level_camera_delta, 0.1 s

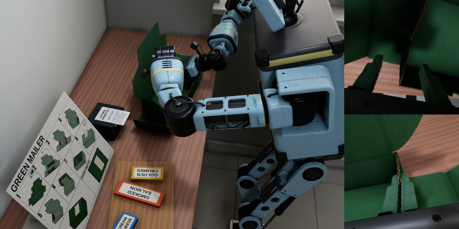R 23 1082 1491, -85 45 27, 31 1 95, 2. L -2 1043 1234, 4 100 -1, 30 0 95, 58. Base. Camera 1982, 1 67 74, 100 -2 0

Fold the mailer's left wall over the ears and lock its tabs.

R499503501500500500498 L479492458510499517500 B500500500
